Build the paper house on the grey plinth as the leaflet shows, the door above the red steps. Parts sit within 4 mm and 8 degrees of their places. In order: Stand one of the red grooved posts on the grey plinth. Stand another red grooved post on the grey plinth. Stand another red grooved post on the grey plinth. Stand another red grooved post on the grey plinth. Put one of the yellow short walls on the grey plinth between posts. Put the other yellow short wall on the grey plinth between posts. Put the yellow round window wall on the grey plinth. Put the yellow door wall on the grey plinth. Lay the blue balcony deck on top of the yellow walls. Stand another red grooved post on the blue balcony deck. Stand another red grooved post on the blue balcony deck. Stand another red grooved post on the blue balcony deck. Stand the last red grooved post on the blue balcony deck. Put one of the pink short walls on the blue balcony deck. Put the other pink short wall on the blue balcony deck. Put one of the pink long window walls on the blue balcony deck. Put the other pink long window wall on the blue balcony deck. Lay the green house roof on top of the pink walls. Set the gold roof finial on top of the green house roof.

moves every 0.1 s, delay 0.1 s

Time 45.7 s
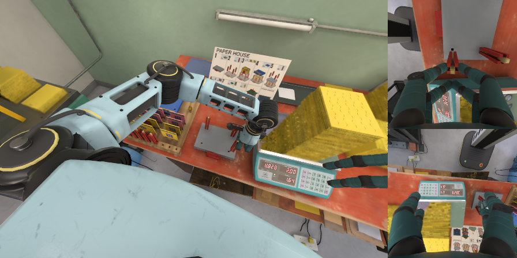C560 R591573261500600500403500522112t519434631i519566631m481566631r481434631e621539195 L554634309500600500532500595013t519515630i519486631m481494627r481506627e480563324 E525560

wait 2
L497501500
L495503500499500501500
L494504501
L494505501499501501500
L494505501500501501500
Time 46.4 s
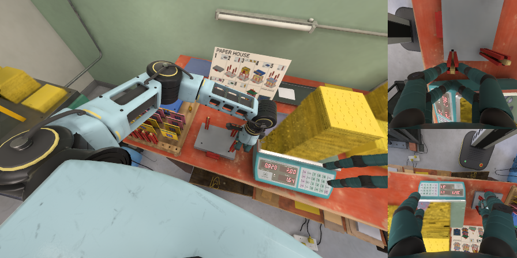C560 R591573261500600500403500522112t519434631i519566631m481566631r481434631e621539195 L553635309499600499532501595013t519515630i519486631m481494627r481506627e479564324 E525560

L495506500
L496506500
L497507500
L498507500
L498507500500500500500
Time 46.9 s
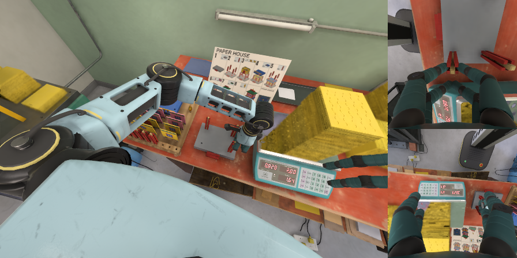C560 R591573261500600500403500522112t519434631i519566631m481566631r481434631e621539195 L551638310498600500533501594013t519515630i519486631m481494627r481506627e479565324 E525560

L499507499
L499507499t500486494i500524488r500488493
L499505499
hold
L498499500
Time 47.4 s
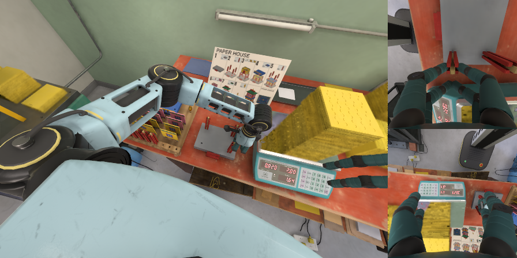C560 R591573261500600500403500522112t519434631i519566631m481566631r481434631e621539195 L552640310498600500533501594013t519515630i519486630m481494627r481505627e480566324 E525560

hold
L499499500
hold
hold
hold
Lt500491497i500515494m500508496r500493496
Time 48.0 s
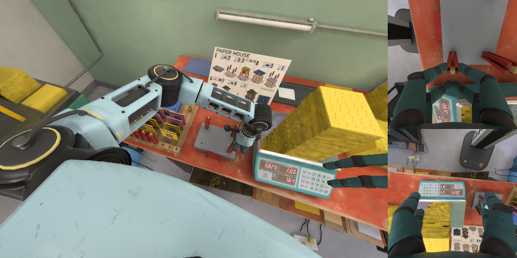C560 R591573261500600500403500522112t519434631i519566631m481566631r481434631e621539195 L552640310498600499533501594014t519515630i519485631m481494627r481506627e480566324 E525560

Lt500499499i500503499m500501499r500499499
Lt500502500i500498500m500498500r500502500
Lt500504500i500496500m500496500r500503500
Lt500508500i500492500m500489501r500510501
Lt500510501i500489500m500486503r500514503
L498499499t500506501i500492500m500486503r500514503
Li500496500m500490502r500511502
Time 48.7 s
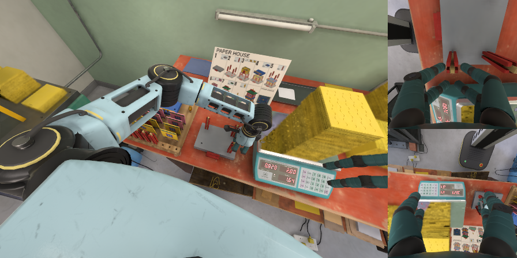C560 R591573261500600500403500522112t519434631i519566631m481566631r481434631e621539195 L552640310498600499533501594033t519525631i519476631m481483629r481517629e479566324 E525560

Lm500494501r500507501
Lm500496501r500504501
L499497500
L499489500
L496480500r500501500
